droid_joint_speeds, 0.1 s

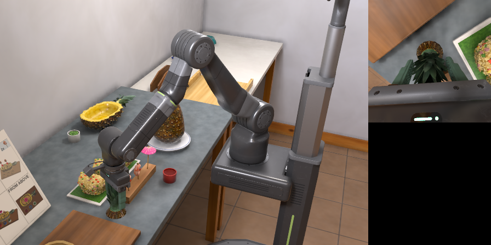R joints -59 52 78 0 50 -1, 399 443 904, 0 0 -100, 86 -50 0, 66. Torso joints 513. Base. Camera -180 1444 1807, 29 -83 -47, -93 -35 4

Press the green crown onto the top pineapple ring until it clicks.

[0.00, 0.00, 0.00, 0.00, 0.00, 0.00, 0.43, 0.000, 0.000, 0.000, 0.00]
